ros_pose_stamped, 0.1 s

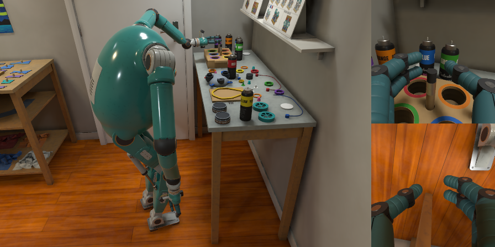R 42 -310 314, -1 -1 -100, -1 100 -1, 30, tips 0 -24 145, 12 23 147, -12 23 147. L 680 476 970, 100 -7 1, -7 -100 0, 31, tips 0 25 146, 12 -23 147, -12 -23 146. Base. Camera -216 -1256 1435, 29 81 -51, 93 -36 -4
right_pose: {position: {x: 0.0416, y: -0.3104, z: 0.3137}, orientation: {x: 0.003, y: -1.000, z: 0.005, w: 0.005}}
right_gripper: {position: 0.0295}
right_thumb: {thumb_x: 0.0000, thumb_y: -0.0240, thumb_z: 0.1455}
right_index: {index_x: 0.0115, index_y: 0.0226, index_z: 0.1466}
right_middle: {middle_x: -0.0115, middle_y: 0.0226, middle_z: 0.1466}
left_pose: {position: {x: 0.6800, y: 0.4757, z: 0.9703}, orientation: {x: 0.703, y: -0.024, z: 0.710, w: 0.028}}
left_gripper: {position: 0.0306}
left_thumb: {thumb_x: 0.0000, thumb_y: 0.0247, thumb_z: 0.1459}
left_index: {index_x: 0.0115, index_y: -0.0230, index_z: 0.1467}
left_middle: {middle_x: -0.0115, middle_y: -0.0230, middle_z: 0.1464}
base: {forward: 0.0000, left: 0.0000, turn_left: 0.000}

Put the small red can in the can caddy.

right_pose: {position: {x: 0.0414, y: -0.3102, z: 0.3136}, orientation: {x: 0.003, y: -1.000, z: 0.005, w: 0.005}}
right_gripper: {position: 0.0292}
right_thumb: {thumb_x: 0.0000, thumb_y: -0.0237, thumb_z: 0.1457}
right_index: {index_x: 0.0115, index_y: 0.0226, index_z: 0.1471}
right_middle: {middle_x: -0.0115, middle_y: 0.0226, middle_z: 0.1471}
left_pose: {position: {x: 0.6759, y: 0.4662, z: 0.9917}, orientation: {x: 0.718, y: -0.012, z: 0.696, w: 0.021}}
left_gripper: {position: 0.0647}
left_thumb: {thumb_x: 0.0000, thumb_y: 0.0422, thumb_z: 0.1458}
left_index: {index_x: 0.0115, index_y: -0.0406, index_z: 0.1466}
left_middle: {middle_x: -0.0115, middle_y: -0.0407, middle_z: 0.1463}
base: {forward: 0.0000, left: 0.0001, turn_left: 0.000}
